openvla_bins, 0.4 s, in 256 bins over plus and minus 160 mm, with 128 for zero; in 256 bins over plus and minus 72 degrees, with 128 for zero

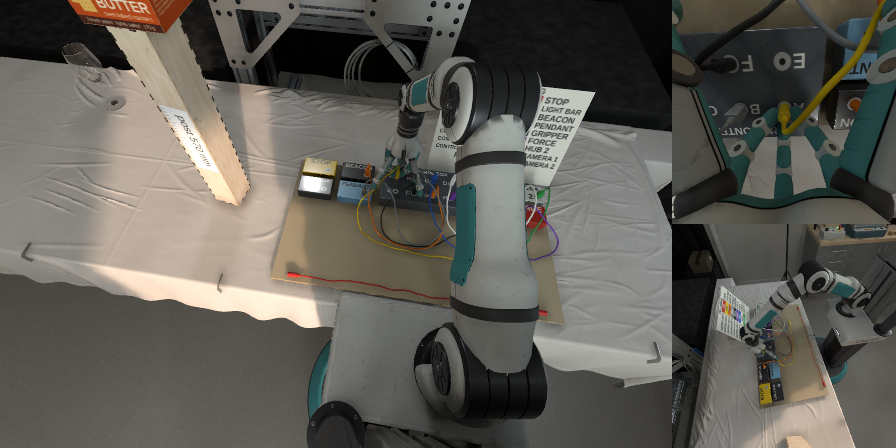R 198 -165 977, -1 62 78, -41 -72 56, 83, tips 0 -118 127, 112 -37 129, 11 6 148, -10 14 146, -10 -6 148. Base. Camera 870, 0 -47 -88

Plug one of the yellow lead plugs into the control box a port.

128 129 129 128 128 128 109 128 128 128 128 128 128 128 128 128 129 127 128 128 128 128 128 128 128
